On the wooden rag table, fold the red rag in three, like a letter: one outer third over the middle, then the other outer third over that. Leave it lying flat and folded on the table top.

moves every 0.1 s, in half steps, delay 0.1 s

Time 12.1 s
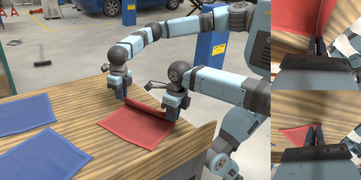C531 R484624433505600497559499580009e522578526 L531624399496600503559500581008e611572334

R491532488498500500523 L491532488500500500524
R497520495 L497520495
hold
hold
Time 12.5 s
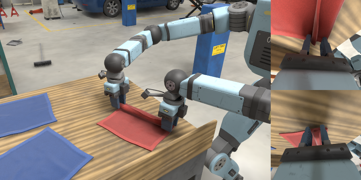C531 R483628431505600497559500580032e523580524 L530628397496600503559500581032e612574335

hold
hold
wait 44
R500500498500500500503 L498500499
R490498484 L488500484
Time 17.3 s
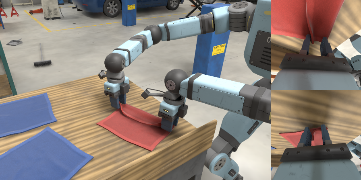C531 R483628431504600497559500580032e523580524 L530628397496600503559500581032e612574335

R478498468500500500510 L478498468500500500510
R464496447 L464494447
R454492433 L454492431
R451488428 L450490426
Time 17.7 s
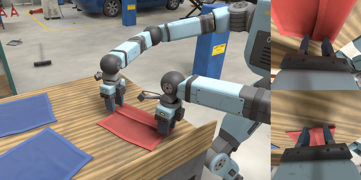C531 R477627423505600496559500580042e521579510 L524627388496600503559500581042e611573335

R454488431 L452490432
R464492447500500502500 L462492448
R477496465 L475496465
R489500482 L487500483
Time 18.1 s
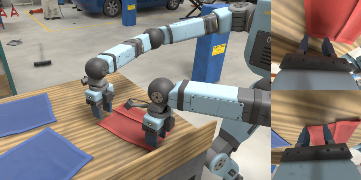C531 R468625410505600497559500580042e521577494 L515625375496600503559500581042e609571337

L497500495
hold
hold
R498514499 L502514500
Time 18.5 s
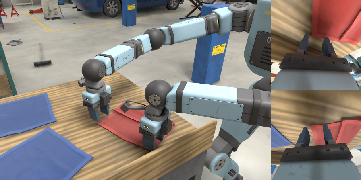C531 R467625408504600497559500580042e521577493 L514625373496600503559500581042e609571337

R497526497 L504526499
R497530495 L504528499
R499524496 L502524500
R502518500 L500518500
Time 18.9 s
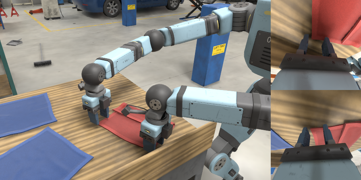C531 R467630407504600497559500580042e522579491 L515630373496600503559500581042e610574337

R500512500500500500490 L500512502500500500490
R500506502
R503504503500500500480 L503506503500500500482
R503506505 L503506505
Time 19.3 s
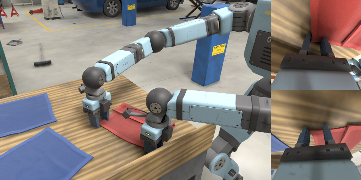C531 R467632408504600497559500580027e522580491 L515632374495600503559500581023e610574337

R504506507500500500490 L506506507500500500490
R506504509 L506506509
R507504511500500500494 L506506509500500498494
R505506511500500500494 L506506509500500498494
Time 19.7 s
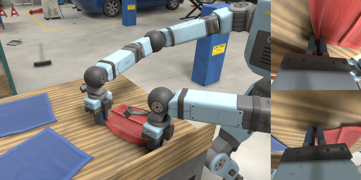C531 R469632409504600497559500580009e522580494 L516632375495600503559500581008e610575337

R504506509 L506506509
L505506505
hold
hold
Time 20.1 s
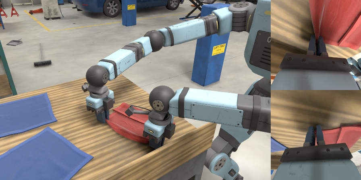C531 R469632411504600497559500580009e521580496 L517632377495600503559500581008e611575336

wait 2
R504478509 L505480505
R511452518 L512454514
R522442532 L522442530
R536448545 L534448545
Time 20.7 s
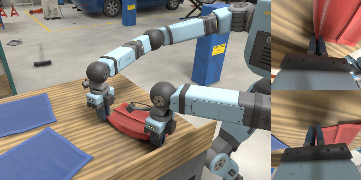C531 R471625413504600497559500581009e520577503 L519626379496600503559500581008e611571334

R541466556 L538464554
R541486558 L539484556
R538506554 L537506550
R532522546 L534522543
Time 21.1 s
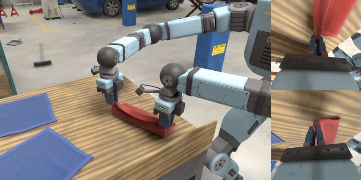C531 R480619425504600497559501581009e521577519 L527619391496600503559500581008e612569332

R522532530 L522534530
R513536517 L510536516
R506524507 L503524505
hold
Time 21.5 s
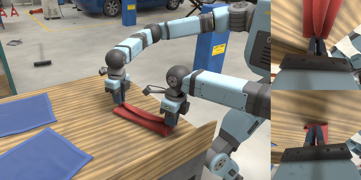C531 R484626431504600497559500580009e522579524 L531626396496600503559500581008e612573333

R500500500
hold
R500502500500500500523 L500500500500500500524
hold
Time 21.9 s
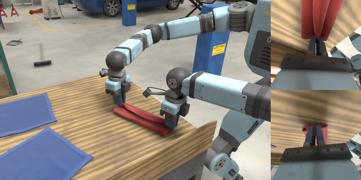C531 R484626431504600497559500580009e522579524 L532626396496600503559500581008e612573333

R500500500
hold
R500500502 L502500501
R509500512 L509500512
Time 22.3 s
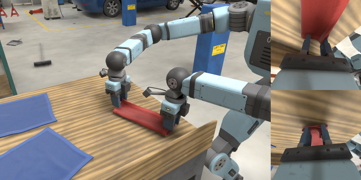C531 R484626431504600497559500580032e522579524 L532626396496600503559500581032e612573333

R518498524500500500508 L519498526500500500508
R528492538 L528494538e499508504
R533484547500500500520 L534486547500500500520
R533464549 L538464546
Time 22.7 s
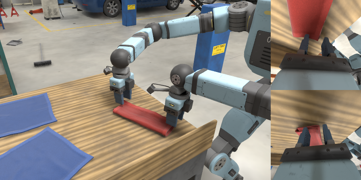C531 R490625439504600497559500580059e524578534 L537625404496600503559500581059e612574334

R527442549500500498521 L538440538500500500521
R513418544 L539418525
R500404539502500500515 L538404511500500500515
R489408532 L533408500
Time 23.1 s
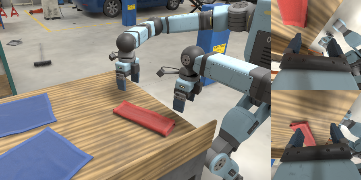C531 R493608449504600497559500580094e526571543 L546608410495600503559500581094e612566331

R485424524 L528424495
R491456515 L516458496
R497488505
hold
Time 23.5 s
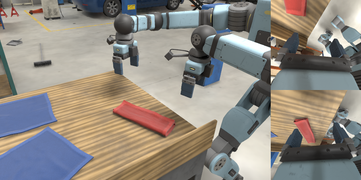C531 R491597452504600497559500580094e526568545 L550597409495600503559500581094e613561329

hold
R500500500
hold
L500500500
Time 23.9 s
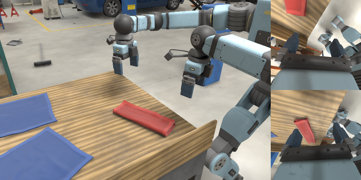C531 R491597452504600497559500581094e526568545 L550598409495600503559500581094e613561329

hold
hold
hold
hold
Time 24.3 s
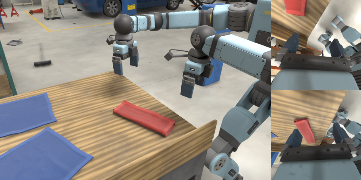C531 R491597452504600497559500581094e526568545 L550598409495600503559500581094e613561329

hold
hold
hold
hold
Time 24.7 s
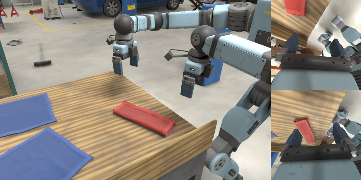C531 R491597452504600497559500580094e526568545 L550598409495600503559500581094e613561329

done
